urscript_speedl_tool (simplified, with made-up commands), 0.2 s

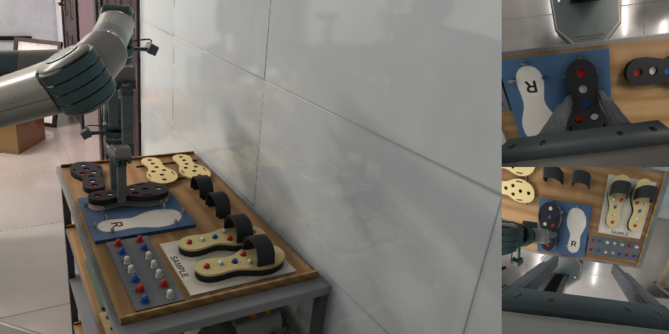R -292 409 1191, 0 100 0, 45 0 -89, 128. L -350 676 1386, 0 100 0, -48 0 88, 63. Base. Camera 726, 3 38 93, 100 -7 0

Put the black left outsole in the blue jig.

right: speedl(in_tool([0.000, 0.000, 0.000, 0.00, 0.00, 0.00]), a=5)
right: rq_move(0)
left: speedl(in_tool([0.003, 0.003, 0.033, 0.00, 0.00, 0.00]), a=5)
left: rq_move(150)
set_base([0.000, 0.000, 0.00])
